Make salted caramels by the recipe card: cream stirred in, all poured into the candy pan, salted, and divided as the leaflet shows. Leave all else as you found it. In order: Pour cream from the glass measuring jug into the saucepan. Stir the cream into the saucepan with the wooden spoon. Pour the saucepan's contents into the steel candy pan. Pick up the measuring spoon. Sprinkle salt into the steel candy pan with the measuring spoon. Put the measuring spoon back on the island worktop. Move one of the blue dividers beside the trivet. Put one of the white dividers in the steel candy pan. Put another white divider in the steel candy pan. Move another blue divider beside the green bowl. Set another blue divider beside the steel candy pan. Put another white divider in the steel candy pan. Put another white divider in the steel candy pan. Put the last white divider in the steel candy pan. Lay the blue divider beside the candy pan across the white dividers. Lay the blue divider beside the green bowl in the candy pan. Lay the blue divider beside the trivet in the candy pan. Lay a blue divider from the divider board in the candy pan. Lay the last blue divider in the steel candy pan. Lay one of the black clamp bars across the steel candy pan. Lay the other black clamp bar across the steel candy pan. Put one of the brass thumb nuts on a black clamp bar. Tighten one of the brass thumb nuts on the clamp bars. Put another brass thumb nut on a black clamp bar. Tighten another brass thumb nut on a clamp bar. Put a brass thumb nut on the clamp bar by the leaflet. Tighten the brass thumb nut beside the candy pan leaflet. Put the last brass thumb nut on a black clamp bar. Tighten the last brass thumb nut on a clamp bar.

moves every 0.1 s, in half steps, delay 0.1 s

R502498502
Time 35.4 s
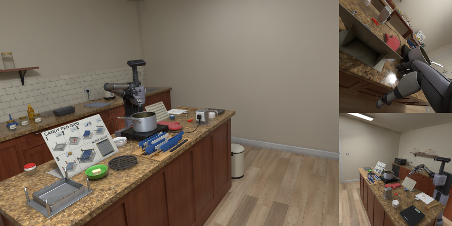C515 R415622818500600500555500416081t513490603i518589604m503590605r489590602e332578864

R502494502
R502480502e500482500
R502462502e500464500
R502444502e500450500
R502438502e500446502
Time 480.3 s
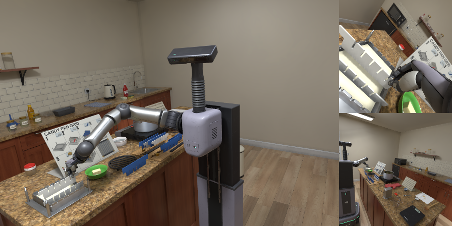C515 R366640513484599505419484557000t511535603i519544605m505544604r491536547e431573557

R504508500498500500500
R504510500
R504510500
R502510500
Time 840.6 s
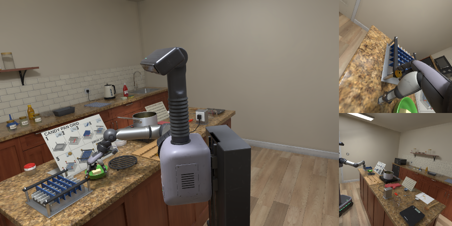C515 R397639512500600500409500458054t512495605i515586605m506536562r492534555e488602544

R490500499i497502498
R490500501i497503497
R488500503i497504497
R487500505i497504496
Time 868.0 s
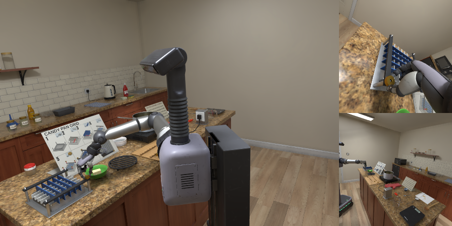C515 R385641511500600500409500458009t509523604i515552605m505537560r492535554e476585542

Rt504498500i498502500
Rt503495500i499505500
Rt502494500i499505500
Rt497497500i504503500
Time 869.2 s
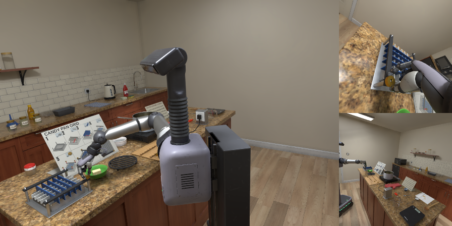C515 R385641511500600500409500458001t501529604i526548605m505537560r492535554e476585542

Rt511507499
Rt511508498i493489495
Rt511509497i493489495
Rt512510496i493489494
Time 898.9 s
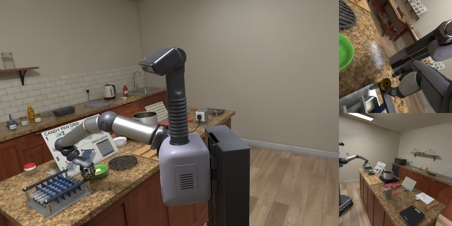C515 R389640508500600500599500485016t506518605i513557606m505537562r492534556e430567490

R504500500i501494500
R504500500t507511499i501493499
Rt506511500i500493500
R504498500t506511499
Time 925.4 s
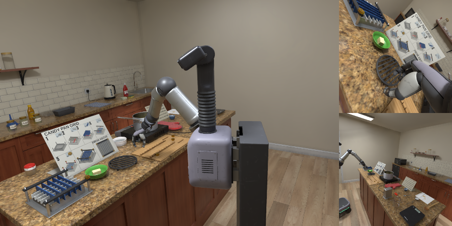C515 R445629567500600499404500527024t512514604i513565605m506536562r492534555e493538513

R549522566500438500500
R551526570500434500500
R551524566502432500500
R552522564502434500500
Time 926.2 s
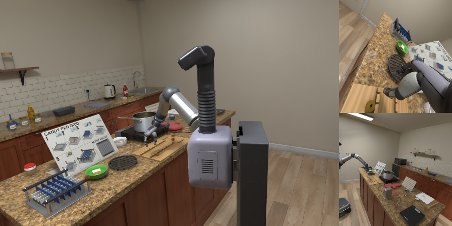C515 R461637589500600500411500453024t512514604i513565605m506536562r492534555e498554543

R532514540500460500500
R520506522500476500500
hold
hold
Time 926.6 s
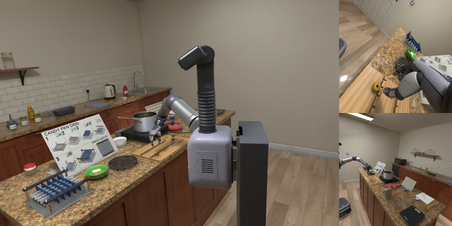C515 R467640598500600500428500431024t512514604i513565605m506536562r492534555e500565552

hold
R500498498
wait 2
R500522498502500500500e505510509
R500546498
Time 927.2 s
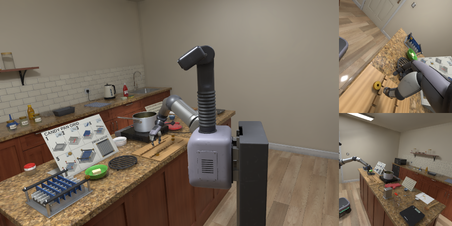C515 R468640598500600500429500430024t512514604i513565605m506536562r492534555e500566552

R500564498
R500564500
R498554498
R500542498
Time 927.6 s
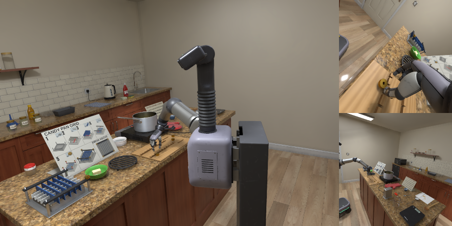C515 R467650598500600500429500430024t512514604i513565605m506536562r492534555e500571554

R500532498
R502526498
R500516496
hold
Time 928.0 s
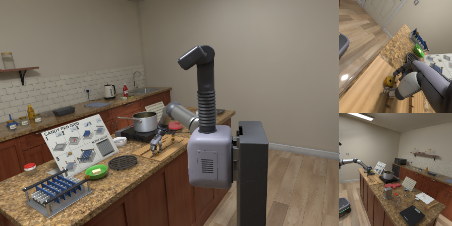C515 R467657598500600500429500430024t512514604i513565605m506536562r492534555e500576555

hold
hold
hold
Rt500503501i500496500
Rt500504501i500495500
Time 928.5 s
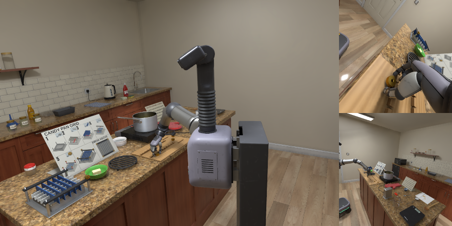C515 R467658598500600500429500430024t512514604i513565605m506536562r492534555e500577555

R502498498t500504500i500495500
Rt500505500i500495500
Rt500505500i500495500
R500498498t500504500i500495500
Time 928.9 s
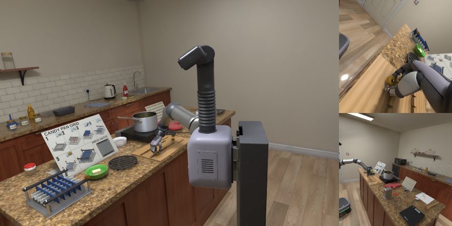C515 R467658598500600500429500430015t513519605i513558605m506536562r492534555e500577555

Rt500505500i500495500
Rt500501500i500499500
Rt501506498i501494498
Rt501510497i502490497m500500498r500500497
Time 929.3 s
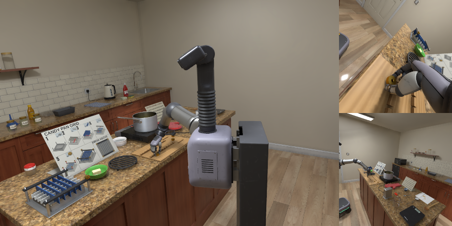C515 R467658598500600500429500430012t513521605i513556606m506536562r492534555e500577555

Rt501513496i502487496m500500497
hold
R500494498m500500497r500500498
R500478498r500500498
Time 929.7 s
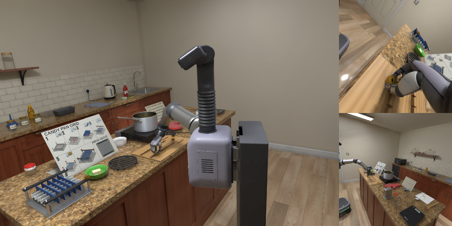C515 R467658598500600500429500430009t513524604i513555605m506536559r492534552e500577555

R500456498m500500497r500500498
R500428496
R501408494500498502500m500500497r500500498
R499394490500490500500e510442481
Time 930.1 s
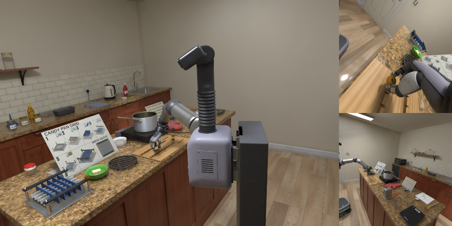C515 R467649598500600500429500430009t513524604i513555605m506536556r492534550e500572554

R496394483502478500500e508448481
R489416473502460500500m500501498r500501498
R484446460500444500500
R483468452498434498500
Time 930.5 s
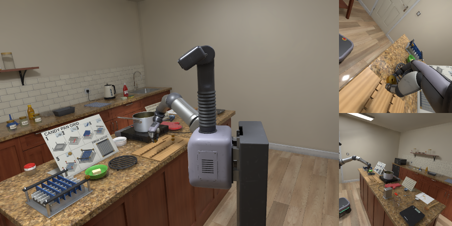C515 R466632595499600502442501419010t513524604i513555605m506537553r492535548e501563551

R483478452498436498500
R489484467498456498500
R496490481498478500500
hold
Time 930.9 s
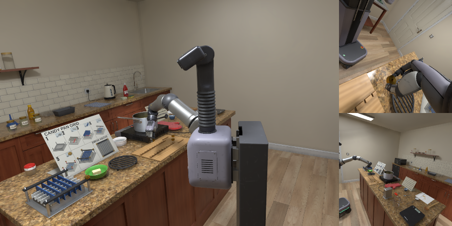C515 R463629588500600501472500404010t513524604i513555605m506537553r492535547e496563548

hold
R502500498
hold
hold
B501501503
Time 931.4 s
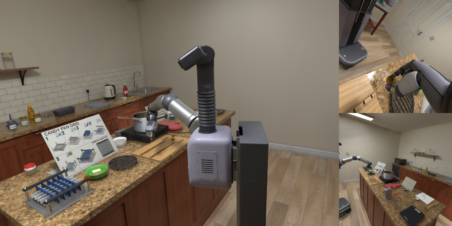C515 R463629588500600500474500404010t513524604i513555605m506537553r492535547e496563548

B505504511
B510508523
B516513536
B520518547
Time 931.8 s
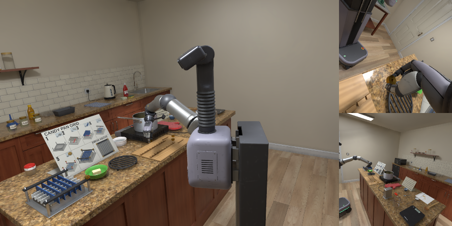C515 R457629584499600500477499403010t513524604i513555605m506537553r492535547e490563545

B524522556
B527524564
B529526571
B531528575
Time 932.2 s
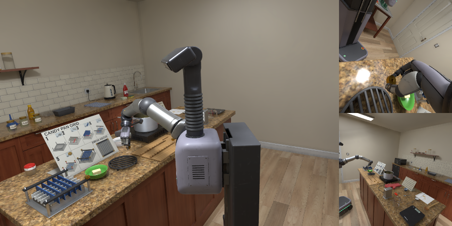C515 R424629562500600500493500400010t513524604i513555605m506537553r492535547e464563529

B532530577
B532530577
B531529575
B529526570
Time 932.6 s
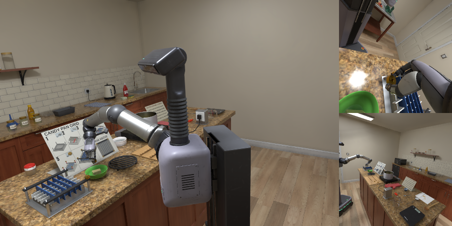C515 R386629523500600500516500401010t513524604i513555605m506537553r492535547e433563500

B526524564
B523521557
B520518547
B516513536
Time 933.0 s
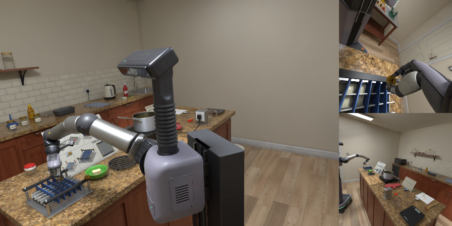C515 R362629484500600500535500406010t513524604i513555605m506537553r492535547e412563470

B510509524
B505504512
hold
hold
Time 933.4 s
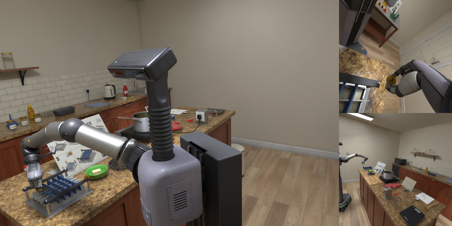C515 R354629466500600500543500410010t513524604i513555605m506537553r492535547e405563457

hold
hold
R502522496500500500500
R502542498498500500500
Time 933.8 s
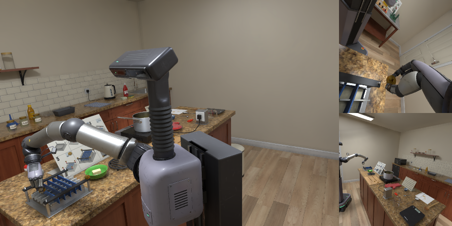C515 R354629467500600500542500409010t513524604i513555605m506537553r492535547e405563457

R502544500
R502528500
R502510498
hold
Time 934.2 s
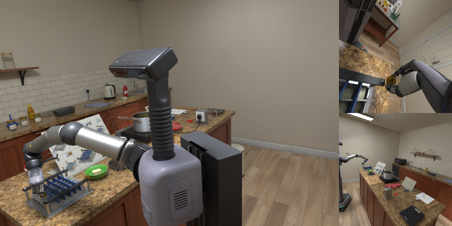C515 R354636467500600499543499409010t513524604i513555605m506537553r492535547e404567458

R502498498
hold
hold
R504500500
R506502501
